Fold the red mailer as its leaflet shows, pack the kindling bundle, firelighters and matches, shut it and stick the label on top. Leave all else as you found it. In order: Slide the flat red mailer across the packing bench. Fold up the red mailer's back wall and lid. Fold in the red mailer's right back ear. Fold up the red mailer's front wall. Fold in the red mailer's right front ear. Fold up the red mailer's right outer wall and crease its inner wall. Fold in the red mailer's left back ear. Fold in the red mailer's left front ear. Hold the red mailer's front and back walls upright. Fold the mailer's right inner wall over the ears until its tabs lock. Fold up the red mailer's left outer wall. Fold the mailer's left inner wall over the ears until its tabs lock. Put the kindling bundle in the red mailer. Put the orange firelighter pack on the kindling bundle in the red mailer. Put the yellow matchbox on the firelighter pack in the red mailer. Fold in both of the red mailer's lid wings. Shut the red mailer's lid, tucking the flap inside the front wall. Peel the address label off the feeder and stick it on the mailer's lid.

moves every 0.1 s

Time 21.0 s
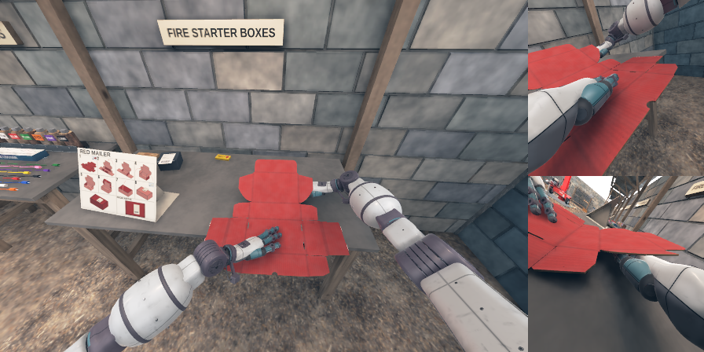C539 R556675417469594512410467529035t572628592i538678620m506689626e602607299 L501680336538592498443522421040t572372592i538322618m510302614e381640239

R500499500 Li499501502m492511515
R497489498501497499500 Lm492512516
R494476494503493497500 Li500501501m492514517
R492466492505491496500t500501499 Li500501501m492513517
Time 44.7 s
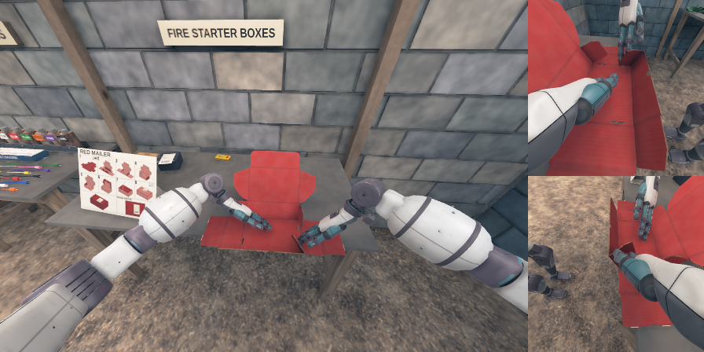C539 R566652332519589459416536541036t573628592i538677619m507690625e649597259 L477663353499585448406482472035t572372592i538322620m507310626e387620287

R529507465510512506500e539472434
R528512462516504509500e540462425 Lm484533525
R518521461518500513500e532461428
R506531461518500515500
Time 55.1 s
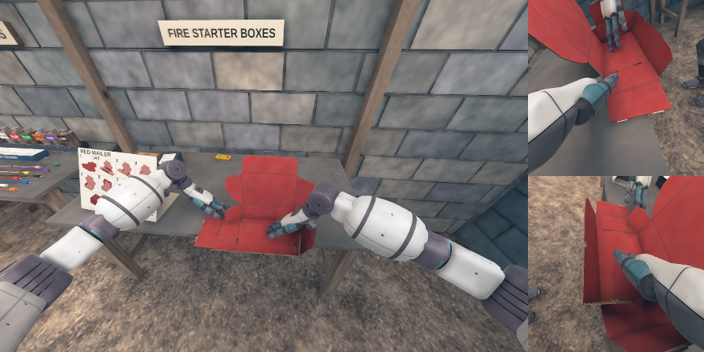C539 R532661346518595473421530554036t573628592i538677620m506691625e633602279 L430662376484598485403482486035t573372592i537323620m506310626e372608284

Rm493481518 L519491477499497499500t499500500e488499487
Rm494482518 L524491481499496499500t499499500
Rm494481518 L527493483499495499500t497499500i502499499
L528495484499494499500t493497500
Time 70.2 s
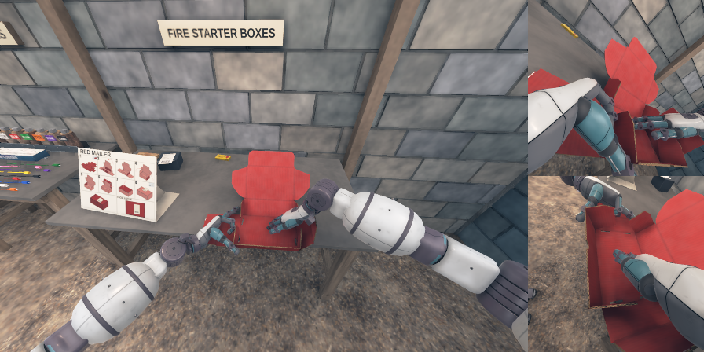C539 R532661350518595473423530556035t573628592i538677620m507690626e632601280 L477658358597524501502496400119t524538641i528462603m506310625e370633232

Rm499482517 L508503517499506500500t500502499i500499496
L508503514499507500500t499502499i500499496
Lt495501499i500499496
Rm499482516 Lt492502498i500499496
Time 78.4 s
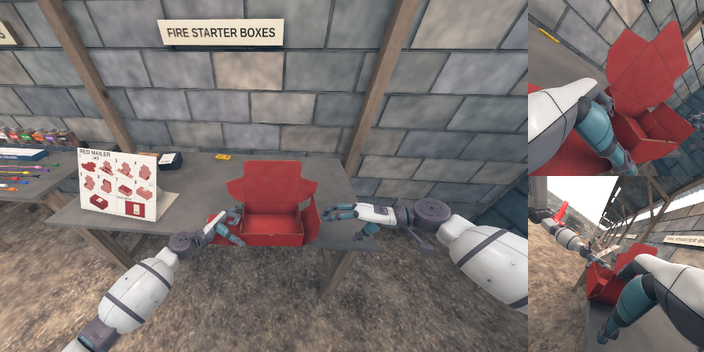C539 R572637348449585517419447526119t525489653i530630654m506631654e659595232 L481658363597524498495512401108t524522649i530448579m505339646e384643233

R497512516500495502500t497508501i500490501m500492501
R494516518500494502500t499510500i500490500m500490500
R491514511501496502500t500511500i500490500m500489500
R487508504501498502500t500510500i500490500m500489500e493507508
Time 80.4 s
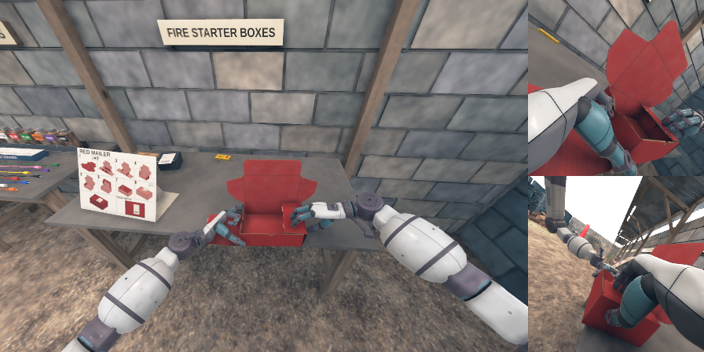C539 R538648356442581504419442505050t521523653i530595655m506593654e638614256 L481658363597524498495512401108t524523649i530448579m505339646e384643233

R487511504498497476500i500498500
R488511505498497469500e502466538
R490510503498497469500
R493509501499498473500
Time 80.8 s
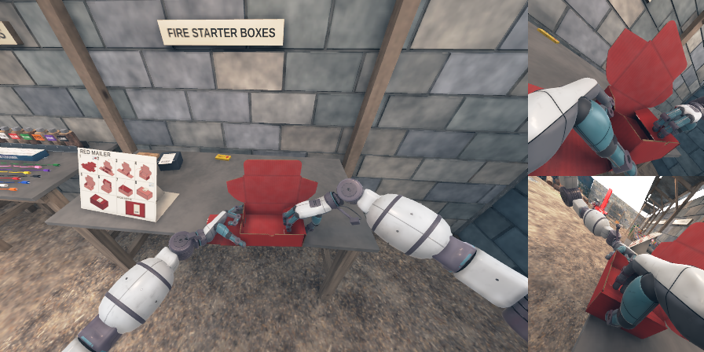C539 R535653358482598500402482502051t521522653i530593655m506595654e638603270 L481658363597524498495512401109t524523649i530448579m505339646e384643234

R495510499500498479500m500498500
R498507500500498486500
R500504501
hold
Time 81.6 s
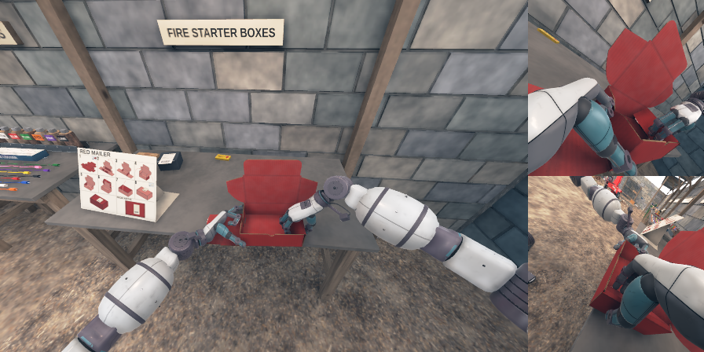C539 R534656357499600500400499500049t521524653i530593655m505594654e635599277 L481658363597524498495512401109t524523649i530448579m505339646e384643234

R500508499m500501500
R501508500t500503500i500497500m501498500
R502508500t500504499i500496499
R503508500t500504499i500495499m500497499
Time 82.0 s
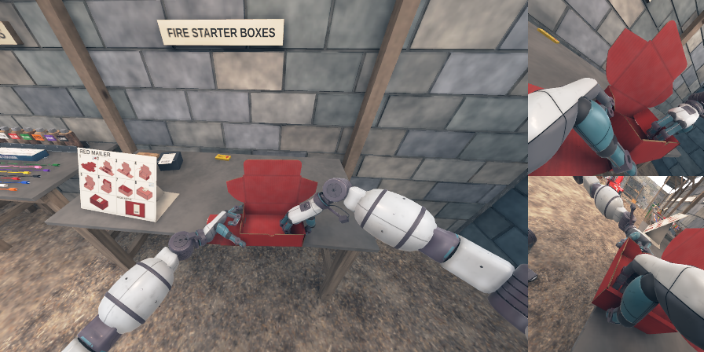C539 R535659357500600500400500499045t521527653i530591654m506593654e635600277 L481658363597524498495512401109t524523649i530448579m505339646e384643234

R504508500t500504500m500498500
R504507500t500503500m500498500
R504507500
R504506500t500503500i500497501m500498500
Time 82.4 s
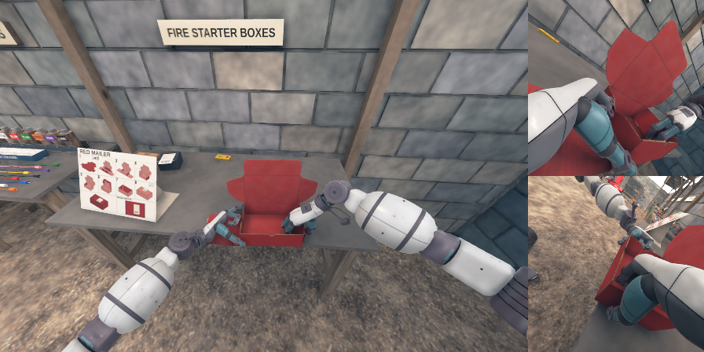C539 R537662357500600500400500499038t522531653i530589654m506590654e635601276 L481658363597524498495512401109t524523649i530448579m505339646e384643233

R504505501
R504503501i500497500m500498500
R504502500t500504499i500495499m500497500
R503501500t500505499i500495499m500496500
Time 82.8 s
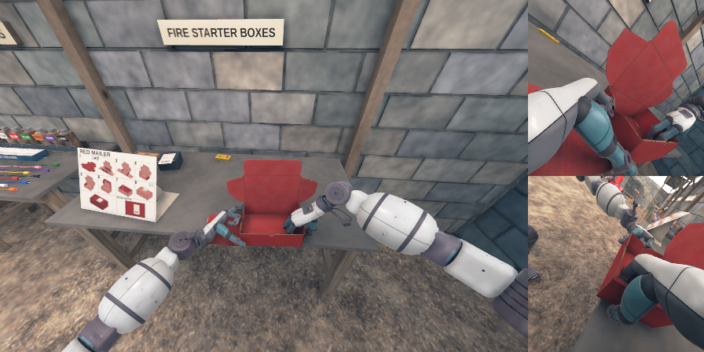C539 R538663357500600500400500499032t522534652i530587654m506588654e636601275 L481658363597524498495512401109t524523649i530448579m505339646e384643233

Rt500505499i500494499
Rt500505499i500494499m500497499
R500500500t500505499i500494499m500497499 L500500500
Rt500505499i500494499m500497499
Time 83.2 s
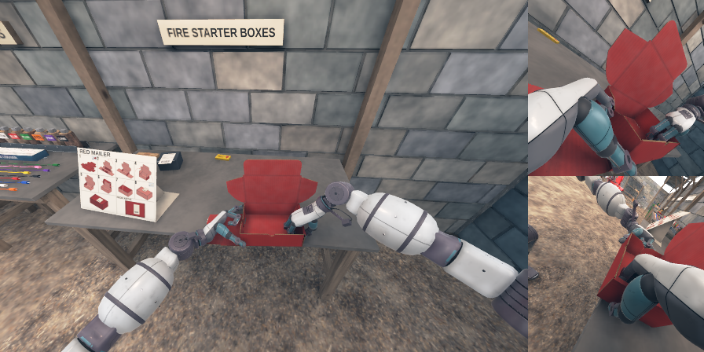C539 R538663357500600500400500499023t522540651i530583654m506584653e636601275 L481658363597524498495512401109t523523648i530448579m505339646e384643233

Rt500505499i500494499m500497500
Rt501506499i500493499m500497500
Rt501507499i500492499m500497500
Rt501508498i500492498m500496499
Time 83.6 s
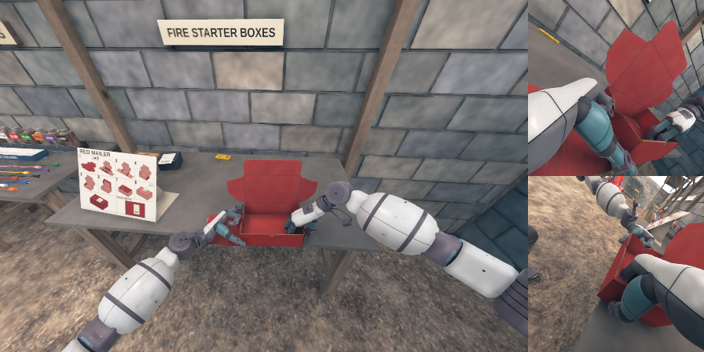C539 R538663357500600500400500499020t522541652i530581654m506582654e636601275 L481658363597524498495512401109t523523648i530448579m505339646e384643233

R501500500t501510498i500490498m500495499
R502500501t501511497m500495499
R503500501t501512496i500489497
Rt501513496i499487496m500494498
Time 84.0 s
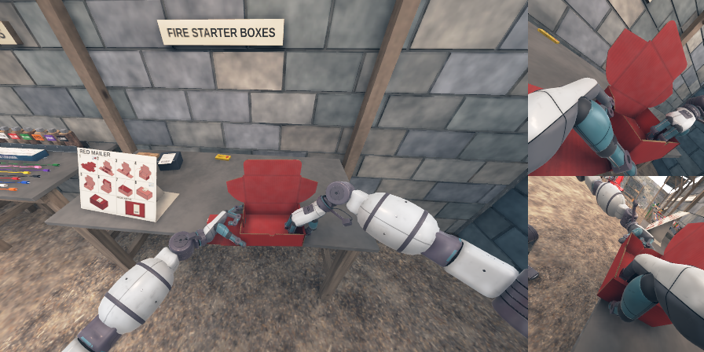C539 R539663357499600500400500499017t522543651i530581654m506581654e636601275 L481658363597524498495512401109t523523648i530448579m505339646e384643233

Rt501514496m500493498
Ri499486496
Rt502515495m500493498
Rt502516495i500486496m500493498
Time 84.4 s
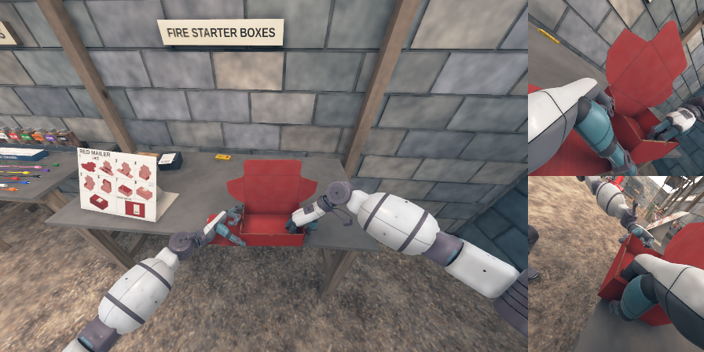C539 R539663357500600500400500499014t522544651i529578654m506579654e636601275 L481658363597524498495512401109t523523648i530448579m505339646e384643233

Rt502517494i500486496
hold
Rt502518494i500487496m501494498
R499499500t502518494i500487496m501495498
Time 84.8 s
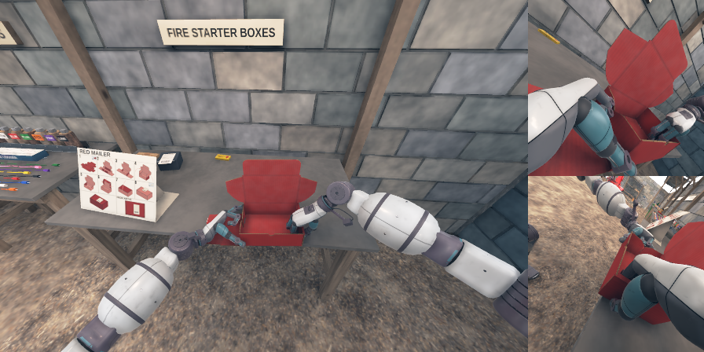C539 R539663357500600500400500499005t522548650i530573653m506574652e636601275 L481658363597524498495512401109t523523648i530448579m505339646e384643233

R498498500t502518494m500495499 L501501500
Rt502519493i500487496
Rt502520492i499485495m500494498
Rt502522491i499484494m501493497
Rt503523491 Lt495506497m500492496
Ri500484494 Lt495511494m500485491
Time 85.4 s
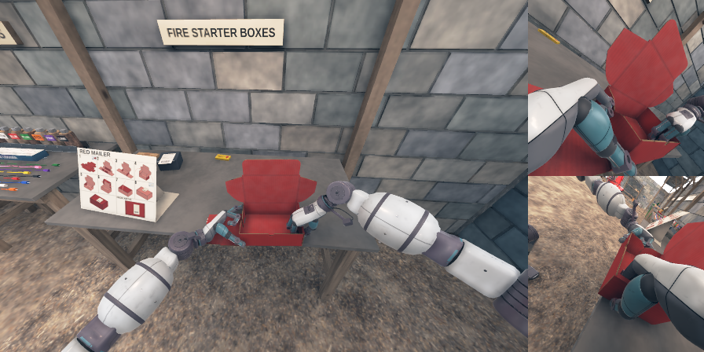C539 R539662357500600500400500499004t522549651i529572654m506573653e636601275 L481658363597524498495512401110t523524648i530448579m505338646e384643233

Lt495511494m501485490
Lt497511493m501486489
Lt498506496m501489491
Lm501493495
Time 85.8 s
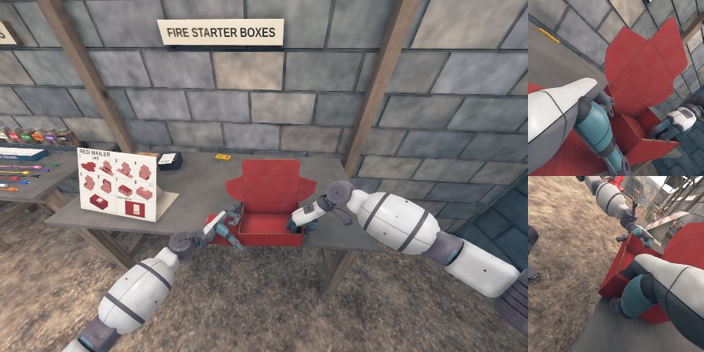C539 R539662357500600500400500499003t522549651i530573654m507573653e636601275 L481658363597524498495512401119t517537641i530448579m505319633e384643233

Lt499501499m501496497
Lm501497498
Lm500496497
hold
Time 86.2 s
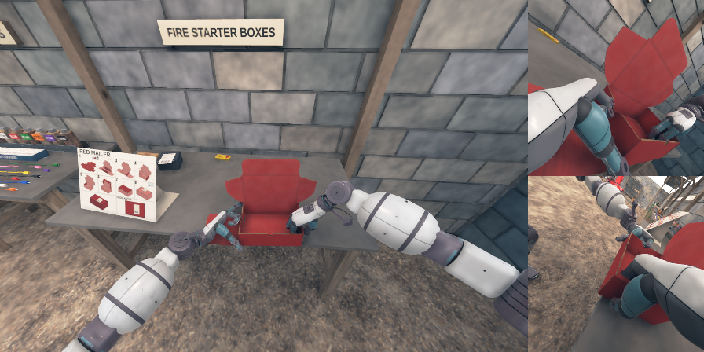C539 R539662357500600500400500499003t522549651i530573654m507573653e636601275 L481658363597524498495512401119t516538640i530448579m506312627e384643233

Lm500497497
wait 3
Lt500499501
L500499499
hold
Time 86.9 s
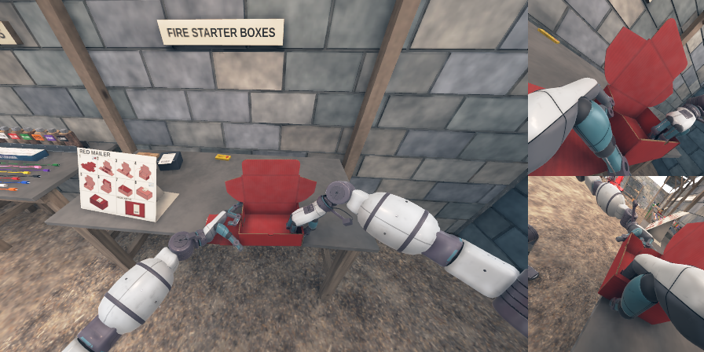C539 R539662357500600500400500499003t522549651i530573654m507573653e636601275 L481658363597524498495512401119t516537641i530448579m506310626e384643233

hold
Lt500501499
hold
L499499499
L489496497
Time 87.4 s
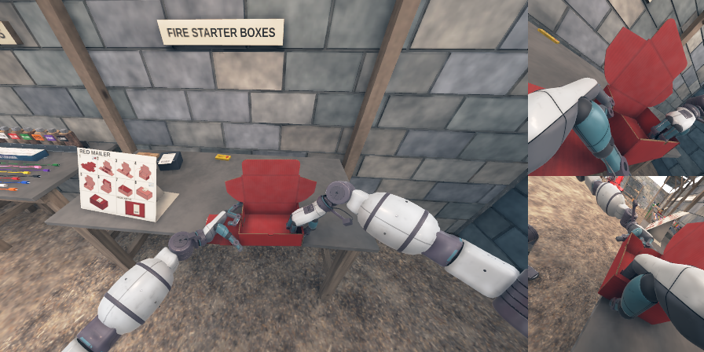C539 R539662357500600500400500499003t522549651i530573654m507573653e636601275 L481658363597524498495512401119t516537640i530448579m506310626e384643233

L476493495
L464490494501501501500
L457487494502503502500
R500500500 L454487496508510508500e476481504
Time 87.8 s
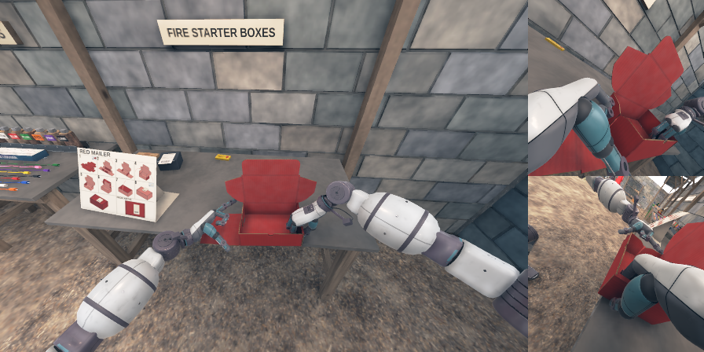C539 R539662357500600500400500499003t522549651i530573654m507573653e636601275 L467654360596526497493513401119t516537640i530448579m506310626e377639228

L454487498514518515500
L456487499518523520500
L458488499519524521500
L461487498519525522500
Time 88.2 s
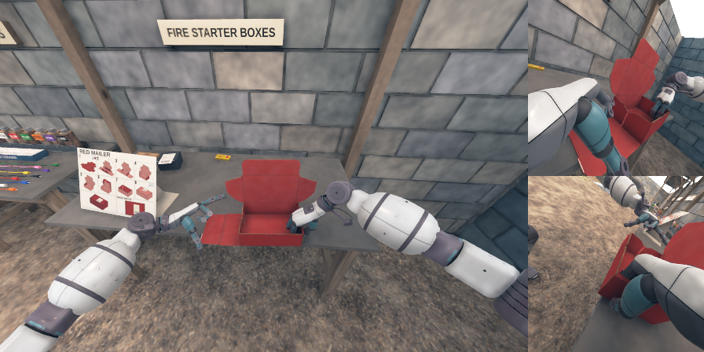C539 R539663357500600500400500499003t522549651i530573654m507574653e636601275 L448650358583553480460530413119t516537640i530448579m506310625e367629237

L464487497520525522500
L469488498520525522500
L475490500519525522500
L481489501519525522500
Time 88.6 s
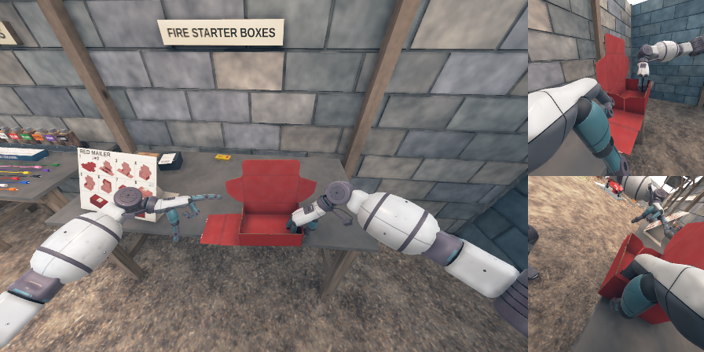C539 R539663357500600500400500499003t522549651i530573654m507574653e636601275 L433646357553582476424532444119t516537640i530448579m506310625e359617249

L487490501520525523500
L489490501520524523500
L490490501518523521500
L493493501512515514500
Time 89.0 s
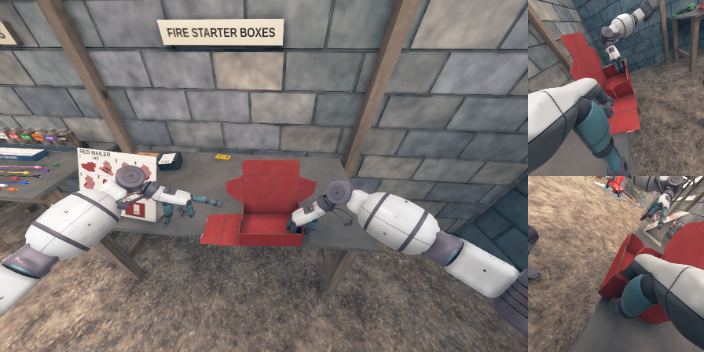C539 R539663357500600500400500499003t522549651i530573654m507574653e636601275 L426643357516598490403514482119t516537640i530448579m506310625e355607258

hold
L499501500500501501500
L500500500
Lt519488507i500502515
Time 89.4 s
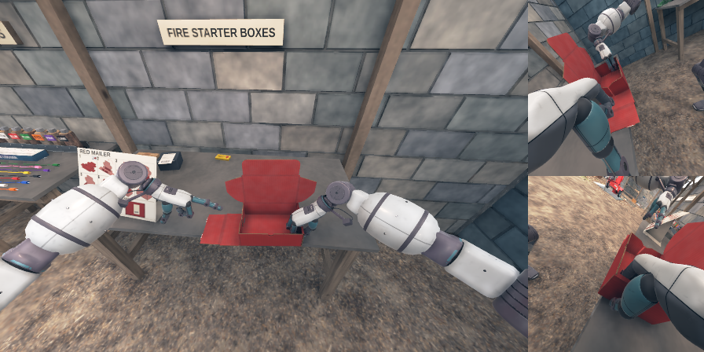C539 R539663357500600500400500499003t522549651i530573654m507574653e636601275 L425643358511599493401510488119t516537640i530448579m506310625e355606259

Lt562450508i502478555
Lt584407489i506419564
Lt562376459i507380528
Lt500377441i505401492
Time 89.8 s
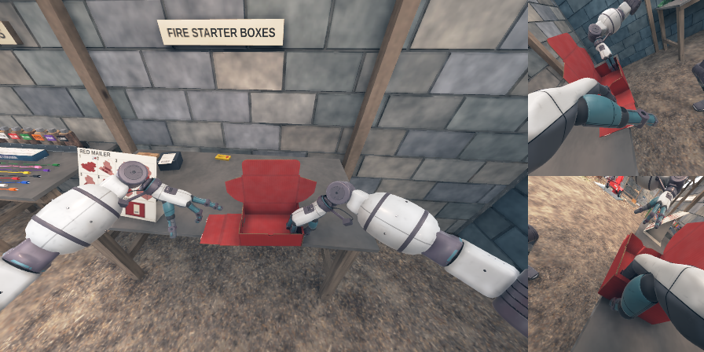C539 R539663357500600500400500499003t522549651i530573654m507574653e636601275 L426643357511599493401510487088t604453633i535377649m506310625e355606259

Lt470420460i502453478
Li500488490
Li501491491
Lt496498500
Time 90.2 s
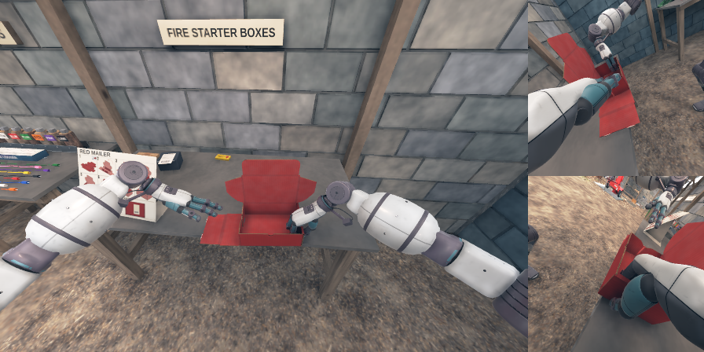C539 R539663357500600500400500499003t522549651i530573654m507574653e636601275 L426643358511599493401510487034t576374593i537328625m506310625e355606259

Lt505502499
Lt504501498
Lt504502498
Lt506504499
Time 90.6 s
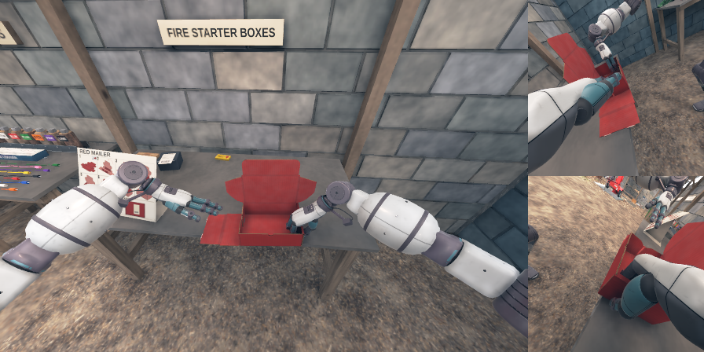C539 R539663357500600500400500499003t522549651i530573654m507574653e636601275 L426643358511599493401510487037t579374591i538323620m506310625e355606259

Lt503504500
Lt503504499
Lt503504499
Lt502505498
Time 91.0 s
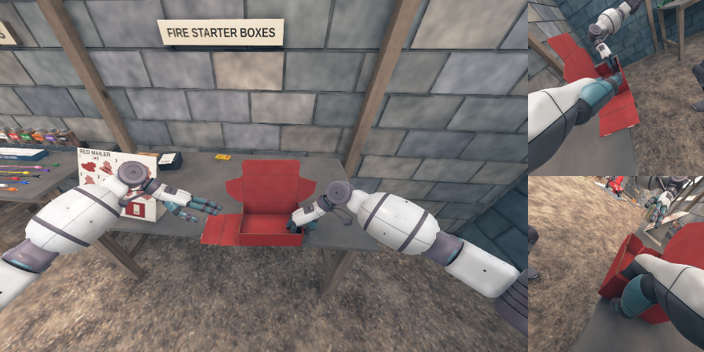C539 R539663357500600500400500499003t522549651i530573654m507574653e636601275 L426643358511599493401510487042t582379590i538323620m506310625e355606259

Lt502505498
Lt502505498
Lt501506497
Lt498504497
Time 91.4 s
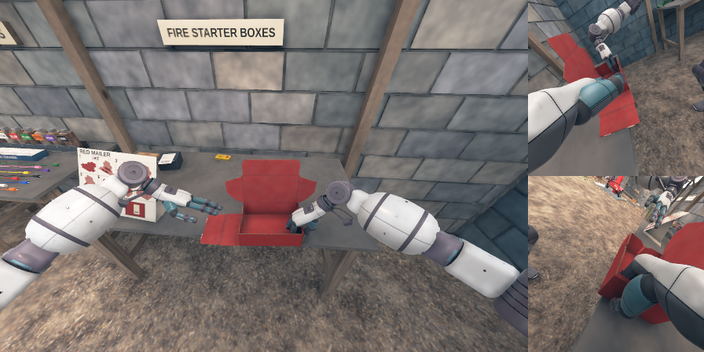C539 R539663357500600500400500499003t522549651i530573654m507574653e636601275 L426643358511599493401510487048t584385588i538323620m506310625e355606259

Lt495502498
L502500500
L517500501501499500500
L536500502502498499500t500501500e509508508
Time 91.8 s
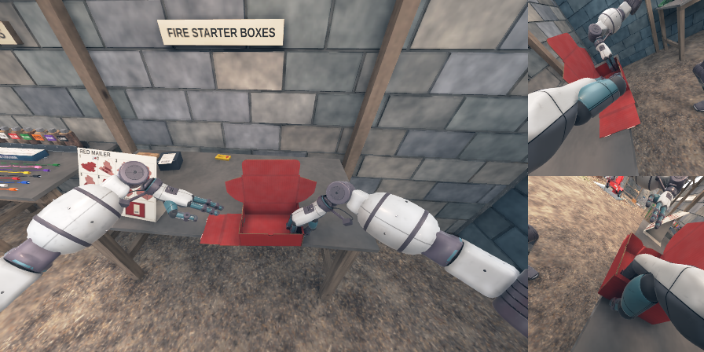C539 R539662357500600500400500499003t522549651i530573654m507574653e636601275 L428643358511599494401510487050t579387586i538323620m506310625e356607259

L550500503502498499500t501500500
L557499504502497499500
L559500504503497499500
L558501504503498499500
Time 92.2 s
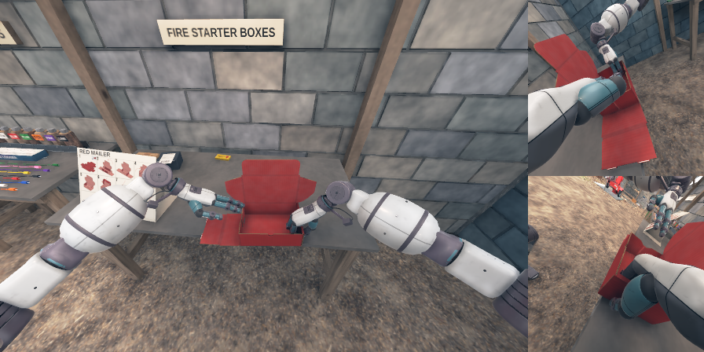C539 R539662357500600500400500499003t522549651i530573654m507574653e636601275 L448642359512599496402511483050t580387586i538323620m506310625e363613266

Ri499482493m500493498 L555503505502498499500
L551504506502499499500
L548507507
L546508508502501499500
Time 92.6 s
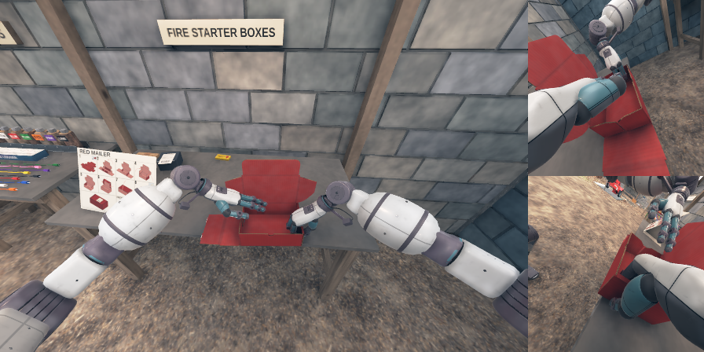C539 R539662357500600500400500499003t522549651i530573654m506573654e636601275 L473644363512599499402512482050t581387586i538323620m506310625e376620275

L545508508
L544508508
L544509508501501499500
L544509508502501499500
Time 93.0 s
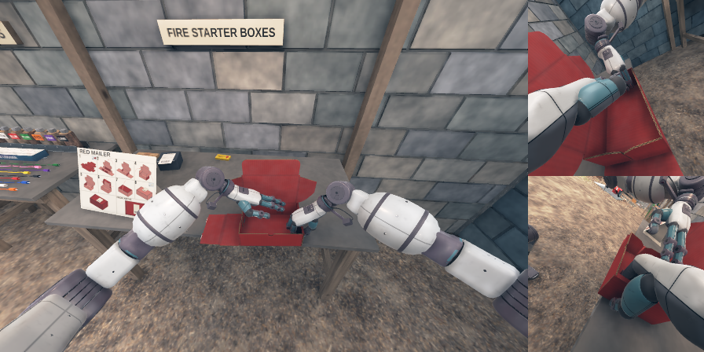C539 R539662357500600500400500499003t522549651i530573654m506573654e636601275 L492648367513599500402513483050t581387586i538323620m506310625e389625283

L543509508
L541509508502501499500
L528516505
L512522502
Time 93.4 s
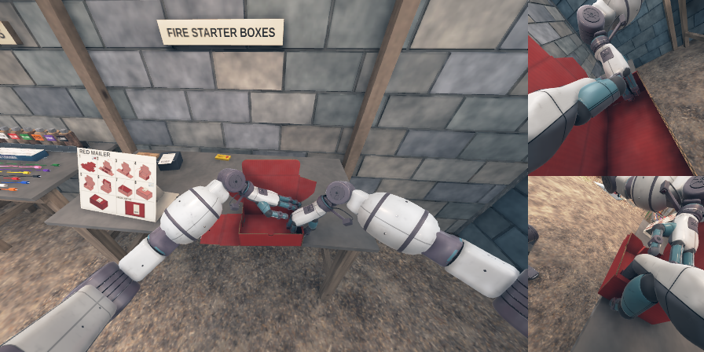C539 R539662357500600500400500499003t522549651i530573654m506573654e636601275 L509653370514599502402514485050t581387586i538323620m506310625e401628288

L502525500
L499524500m500501501
R500501500 L498526499i499503503m500504505
R500503500 L498529499i498506507m499508510
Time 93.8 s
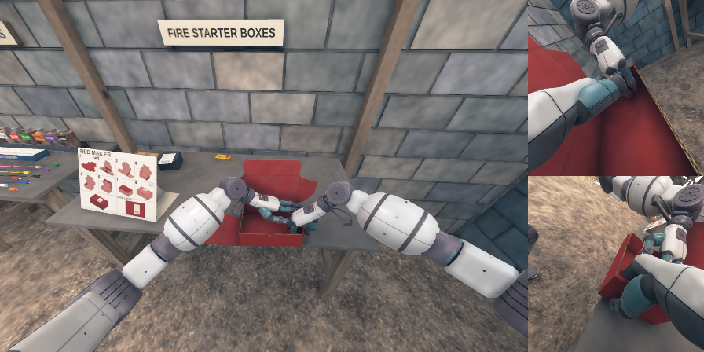C539 R539663358500600501400500499003t522549651i530572654m506573654e636601276 L510660371519598503403519485056t581387586i538317611m507305618e403631285

R500506500 L498533499i498510513m498509511
R500508500 L498537499i498510513m498511514
R500510501 L498540499i499510513m498511514
R500513501 L498543499t498500500i500509514m498511515
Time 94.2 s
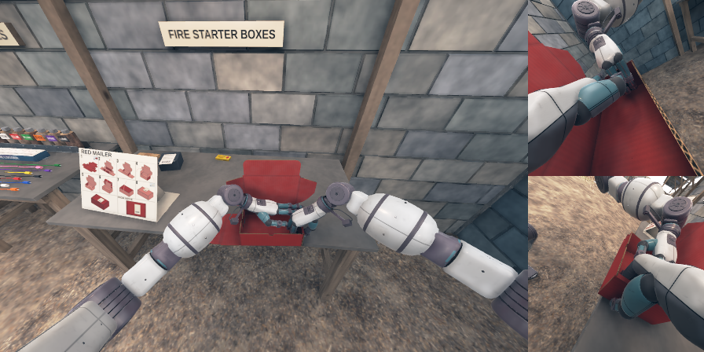C539 R539664359499600501400499500003t522549651i530572654m506573653e636602277 L511666372527596506405527486061t580387586i538311602m506299609e403635282

L498540499t494501498i502509514m498510515
Lt493501498i503509515m499510516
Lt494502500i505508515m499509516
Li506508515m499509516
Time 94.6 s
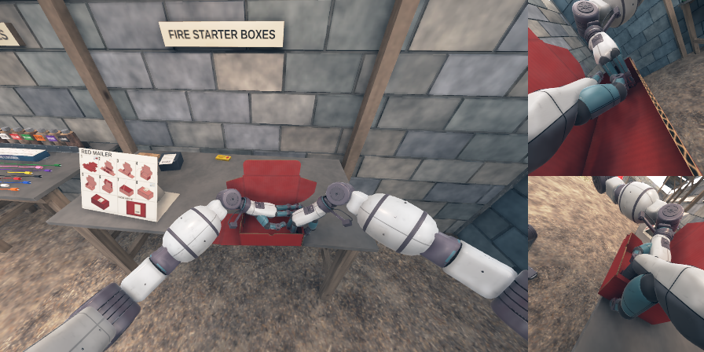C539 R539664359499600501400499500003t522549651i530572654m506573653e636602277 L511668372530595507406531485067t574388584i539307593m507294600e403636280

L499528499t498501502i507508515m498509516
Lt499501502i507508515m497509516
Rt502519492i500487495 L500524499t499501502i506507515m496508516
R500509501t501507497i500495498m500498499 L500512499t499501502m494508516
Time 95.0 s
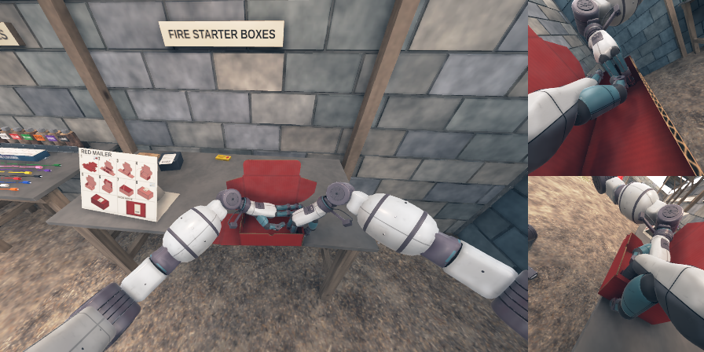C539 R539663359499600501400499500003t522548651i530572654m506573653e636602277 L510669372529595506406530485070t572390587i541306590m508292596e404636280

R500505501t500499500i500501500m500501500 L500498499t499501502i504507515m492508516
R500501500 L501486499i503507515m491508516
R500498500m500501500 L501477499t500501501i502508515m491509516
R500497500t500500499i500501500m500501500 L497471500i500508514m494510515
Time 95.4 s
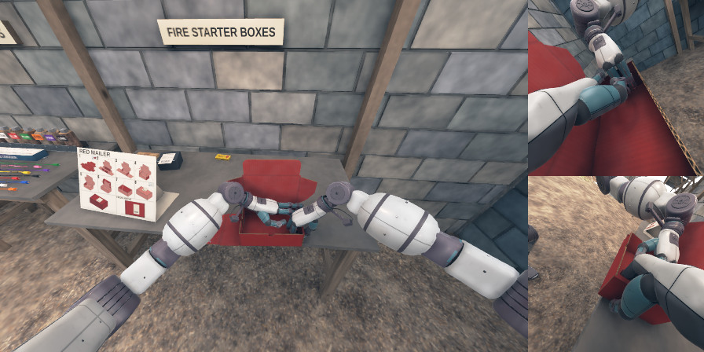C539 R539663357500600500400500499008t522546652i530574654m506574654e636601275 L510662370520598503403521485065t571391589i543312604m501299609e402632283

Rt500499500i500501500m500502500 L492467501i495509514m501510515
Ri500501500 L485469500i495510513m506511514
L481474500i496506507m507507509
R500501500t500501500 L486485500i499503503m505502503
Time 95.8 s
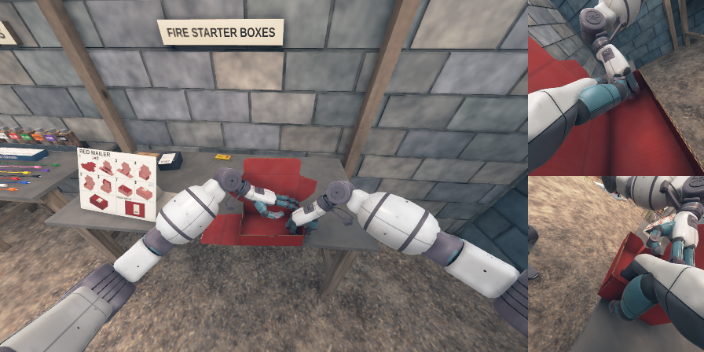C539 R539662357500600501400500499012t521544652i530576654m506576654e636601275 L504649370514599503402515485053t571391589i538323620m504312627e398627287

Rt500502500 Lt501499497i500499499
Rt500503499 Lt501497495
Lm500500499
Rt500503499m500499500
